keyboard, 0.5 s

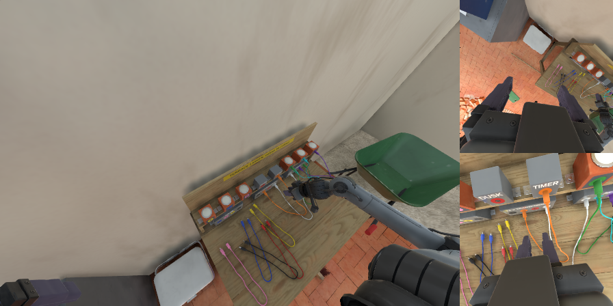R 309 759 337, -24 90 36, 83 0 56, 25. L -265 303 -67, 0 100 0, 53 0 85, 94. Base. Camera 955, 0 79 62, 100 0 0

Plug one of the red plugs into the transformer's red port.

R> a46 f66 s76 k1 q1 l1
